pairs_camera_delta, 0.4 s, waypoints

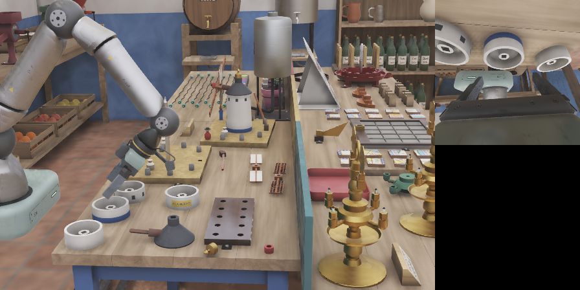R -282 104 1520, -66 74 17, 9 30 -95, 109. Base. Camera 647, -3 -95 -31

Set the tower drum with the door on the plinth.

position x=+5 y=+17 z=+2 rotation rx=+0.7 ry=+23.8 rz=+7.4 | base forward=+0 left=+0 turn_left=+0.0
